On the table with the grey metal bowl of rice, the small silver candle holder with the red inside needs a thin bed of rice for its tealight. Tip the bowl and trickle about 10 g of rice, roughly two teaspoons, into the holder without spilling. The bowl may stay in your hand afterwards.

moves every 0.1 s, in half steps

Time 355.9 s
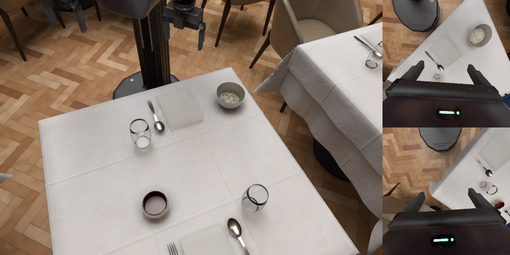C556 R403634436500600500593500462110e378558519 L496648434500600500593500462110e533573500

R499498504 L500498503500500500460
L511502503497498500460
L530508501493492499460
R500500503 L547524497489486497460
L561544494484480496460
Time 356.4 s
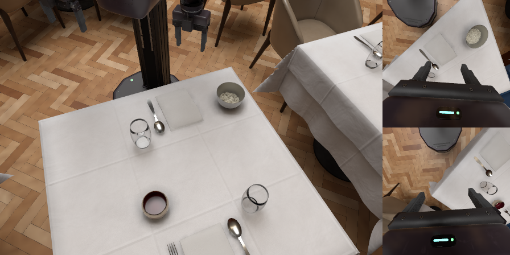C556 R403634436500600500593500462110e378558519 L502650433501600496595498467076e537577504

L566560494482476496466
L561568494480474498500e529540536
R497498503 L554572496479474496500
L551574496479474496500
L549574497480474495500e523542519
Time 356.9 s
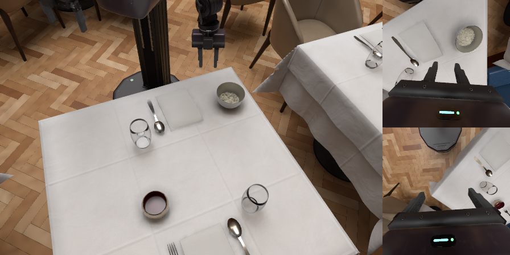C556 R403634436500600500593500462110e378558519 L520672431507597477599491495042e545588513

L549578497480474495500e523544514
L547580495482476496500
L542578496483478498500
L537574499483480498500
L531566499486484498500
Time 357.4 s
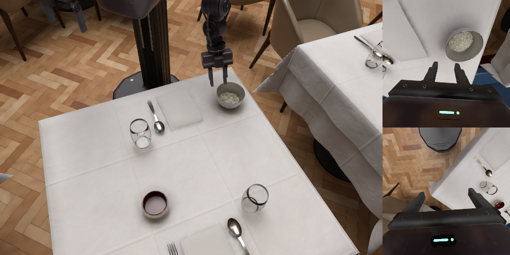C556 R403634436500600500593500462110e378558519 L532694429516592464598490517042e549595515

L524554501490488496500
L516538501494492497500
L508522500496496499500
L503508503497498500500
hold
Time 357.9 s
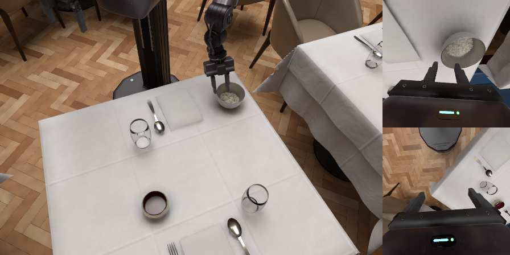C556 R403634436500600500593500462110e378558519 L535702429519590461597490523042e550597512

hold
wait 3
L497496503
hold
hold
L497498500
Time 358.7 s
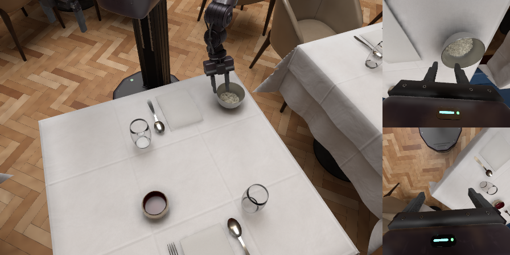C556 R403634436500600500593500462110e378558519 L535701429519590461597490523042e550597513

L491504497
L486514498
L490528499
L494538500
L499536501
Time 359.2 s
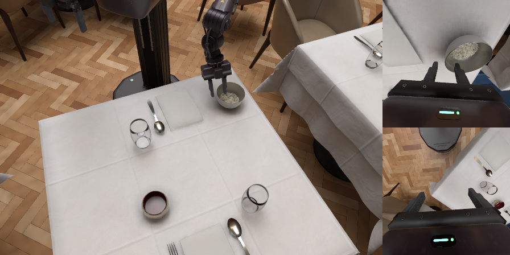C556 R403634436500600500593500462110e378558519 L532707428519590461597490523042e551600507

L500528503
L499518504
L499510504
L499504501
hold
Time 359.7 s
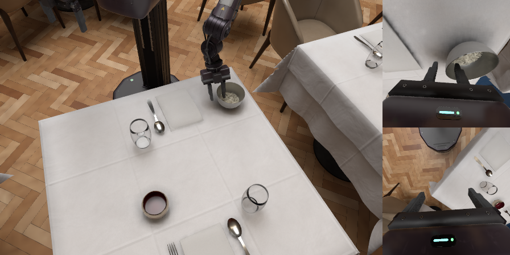C556 R403634436500600500593500462110e378558519 L532712428519590461597490523042e552601505

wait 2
L497498503500500500460
L497498503500500500460
L500498503500500500460
hold
L500498503500500500462
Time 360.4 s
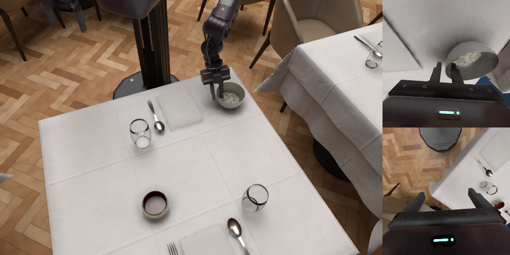C556 R403634436500600500593500462110e378558519 L532712428519590461597490523016e552601504

hold
hold
hold
L496494499
L494482494
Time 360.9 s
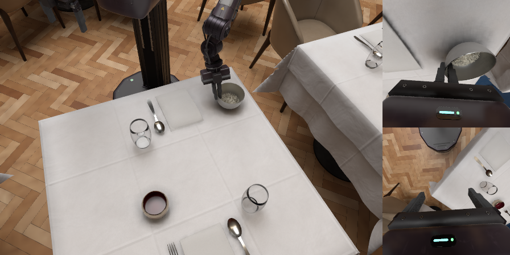C556 R403634436500600500593500462110e378558519 L532712428519590461597489523007e552601504

L485468483500498503500
L478460468499496504500
L466458451496496507500
L460456440495496511500
L453458433496494516500
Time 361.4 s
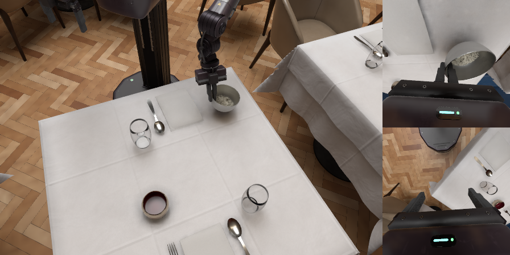C556 R403634436500600500593500462110e378558519 L524701416513591460596498526007e553605500

L453462430496494516500
L453466428495494514500
L453470428493494513500
L450474428493494513500
L450476428493494513500
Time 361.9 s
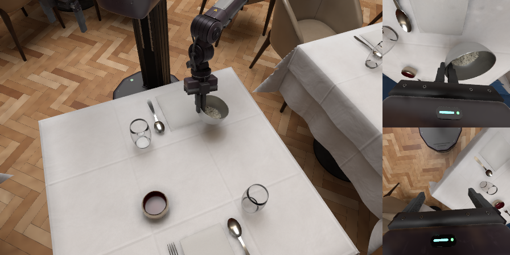C556 R403634436500600500593500462110e378558519 L512694397503590457594511531006e554616485

L452476426493494513500
L453476425493494513500
L452478423493494513500
L452480426493492513500
L452482426495492511500
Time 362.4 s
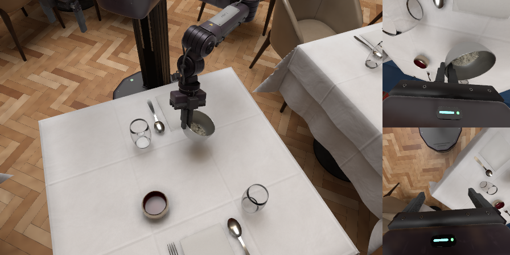C556 R403634436500600500593500462110e378558519 L498689374494587452589526537006e547630467

L452482426495494511500e458538437
L452482426493494513500e455530443
L453482425493494513500e452528446
L453484425493494513500e449520446
L452484423492494514500e448518450
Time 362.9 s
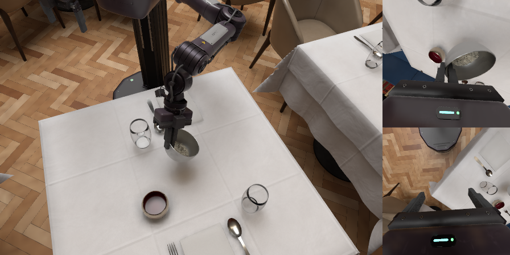C556 R403634436500600500593500462110e378558519 L486685354487584448583538540006e535638452

L453484425490492513500e445514453
L453484425490492513500
L453484425492494514500
L453486422490494516500
L453488422489494514500
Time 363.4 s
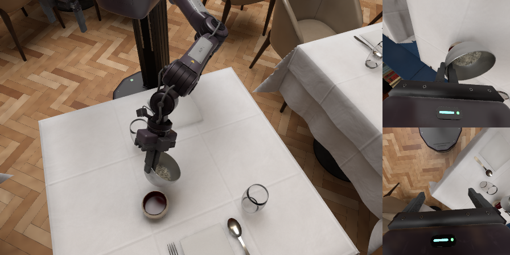C556 R403634436500600500593500462110e378558520 L473682332479578440574552542006e519641440

L454488423488494516500
L454488423488494519500
L453488422486492520500
L459490430485494522500
L468492444486496520500
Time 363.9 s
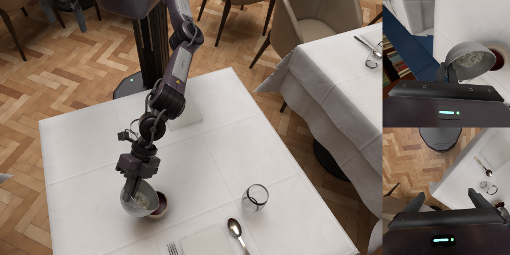C556 R403634435500600500593500462110e378558520 L459681308468564430559571538006e498640431

L475498457488496519500
L481502474489498514500
L493494490492498509500
L501488501494500503500e476486496
L504490507e487494499
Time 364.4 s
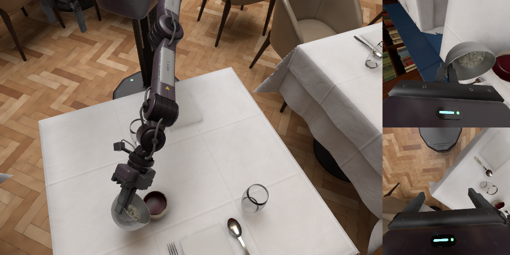C556 R403634436500600500593500462110e378558520 L456681301463556426552579533006e482633429

L502494510500500500500e496500499
hold
hold
hold
hold
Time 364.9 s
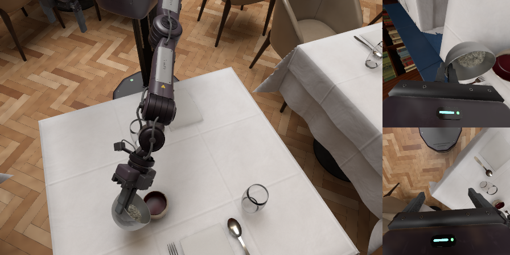C556 R403634436500600500593500462110e378557520 L456681301463556426552578534006e481633429

hold
hold
hold
hold
hold
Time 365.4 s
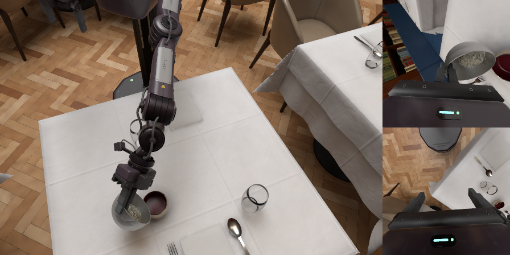C556 R403634436500600500593500462110e378557520 L456681301463556426552578534006e481633429

hold
hold
hold
hold
hold
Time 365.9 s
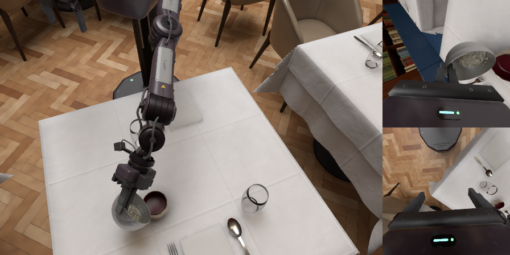C556 R403634436500600500593500462110e378557520 L456681301463556426552578534006e481633429

hold
hold
L493514519497502509500e554542504
L508500521492500514500e601570516
L532482516486498517500e591564523
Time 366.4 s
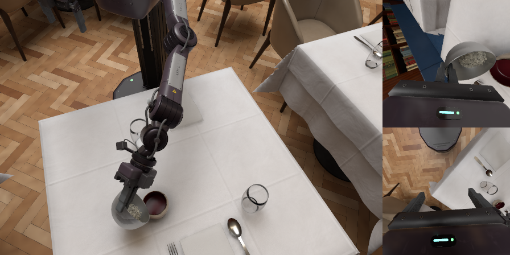C556 R403634435500600500593500462110e378558520 L457681303460551424546583531006e493641431

L530482521485500519500
L526496528482500524500
L529498530481500529500
L533500532479500530500
L533498532479500530500
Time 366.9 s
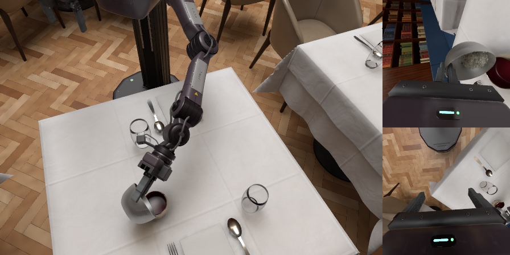C556 R403634436500600500593500462110e378558520 L466681310450526417523596516006e512656441

L530498529479500530500
L529494525479500530500
L530494523479500530500
L520494516485500522500
L496498502501500496500
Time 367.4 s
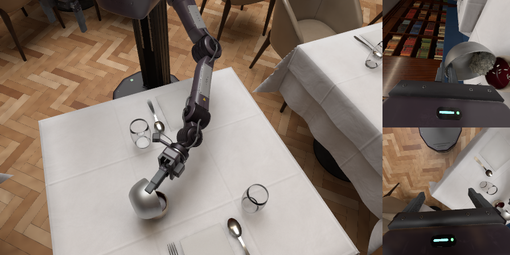C556 R403634436500600500593500462110e378558520 L473681315447500415500600500006e517666450

L473498488515500476500
L466498484519500468500
L473500488518500473500
L487496496
L499496501503500497500
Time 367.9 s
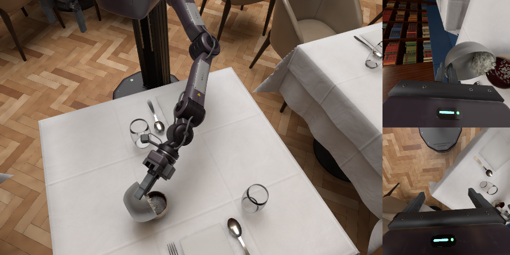C556 R403634436500600500593500462110e378558520 L467681311449523417521597514006e515659444

hold
hold
hold
hold
L497494506
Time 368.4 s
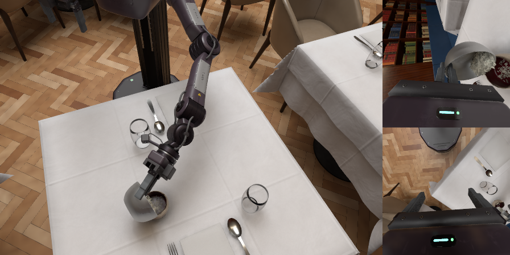C556 R403634436500600500593500462110e378558520 L467681311449523417521597514006e515659444

L496494507
hold
hold
L509496508493500507500
L517494514488500516500
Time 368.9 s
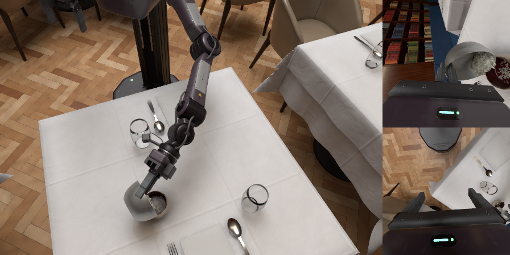C556 R403634436500600500593500462110e378558520 L468681312448519416517598511006e515660445

L519494518486500520500
L519492518485500522500
L523494519484500526500
L523496519484500526500
L502498507496500504500
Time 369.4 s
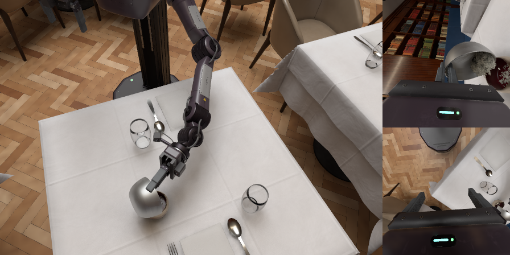C556 R403634436500600500593500462110e378558520 L474681316447497416497600499006e517668451

L479498491511500480500
L468494481519500468500e492454468
L468500484522500468500e485452464
L476500488518498473500e481462468
L480500492514500480500
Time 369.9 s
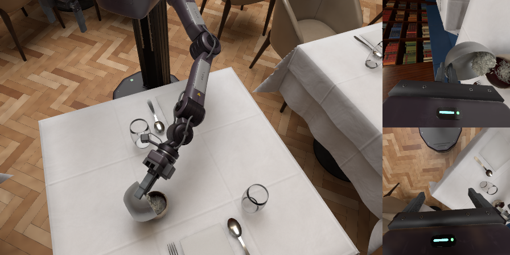C556 R403634436500600500593500462110e378557519 L466681311450525417523596515006e515659444

L489498497508500488500
hold
hold
hold
hold
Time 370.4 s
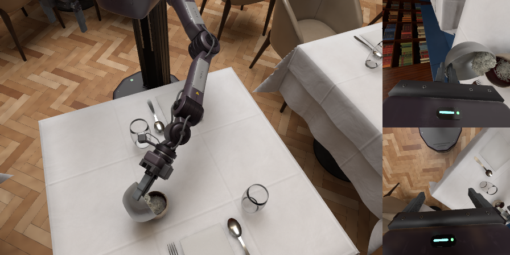C556 R403634436500600500593500462110e378557519 L466681310451529418526595517006e514656442

hold
hold
hold
hold
hold
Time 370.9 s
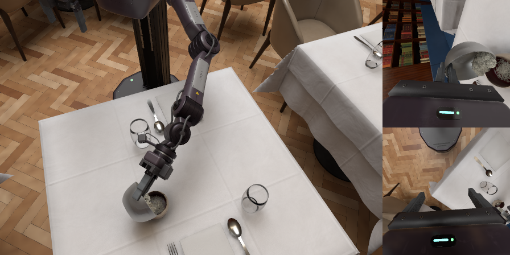C556 R403634436500600500593500462110e378557520 L465681310451529418526595517006e514657442

hold
L492496500504500493500
L483498495510500484500
L477496489512500478500
L474498489516500474500
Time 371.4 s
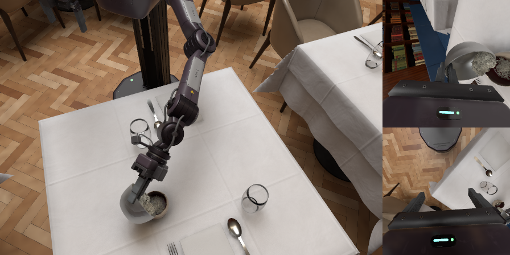C556 R403634436500600500593500462110e378557520 L462682308455541421538589524006e510653439

L473496488519500471500
L477494489518500473500
L483494495515500478500
L494484494509496481500
L504474490505494483500e419446484
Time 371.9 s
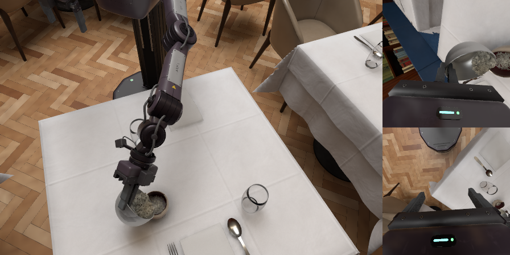C556 R403634436500600500593500462110e378557520 L458681304466559427555576536006e492638430

L492494506511498483500e413446489
L474520527519498480500e435464493
L481512529521494475500e463488501
L494506530522490474500e475500501
L504506534519488474500e480506500
